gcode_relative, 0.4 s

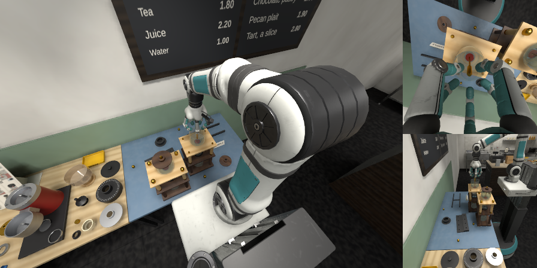R 443 -20 439, 0 0 -100, 60 80 0, 47, tips 0 -32 146, 30 -10 146, 18 26 147, -18 26 146, -30 -10 147. Base. Head -25 52. Camera 10 155 972, 56 -26 -79, -42 -91 0

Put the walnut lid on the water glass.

G91 G1 X-0.8 Y-0.6 Z20.9 A0.0 B0.0 C0.0 S47.2
